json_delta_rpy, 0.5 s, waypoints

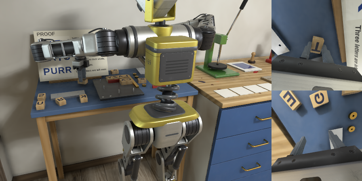R 469 -190 77, 0 0 -100, 8 100 0, 74. L 438 301 38, 0 0 -100, 84 -54 0, 33. Base. Camera -779 378 490, 87 -29 -41, -32 -95 1

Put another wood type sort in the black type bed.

{"right": {"position": {"x": 0.2, "y": 0.0, "z": 0.3}, "rotation": {"roll": -0.2, "pitch": 0.0, "yaw": -0.3}}, "left": {"position": {"x": -22.6, "y": -50.2, "z": 43.4}, "rotation": {"roll": 0.2, "pitch": -0.3, "yaw": 36.5}, "grip": 0.21}, "base": {"forward": 0.4, "left": 0.0, "turn_left": 0.0}}
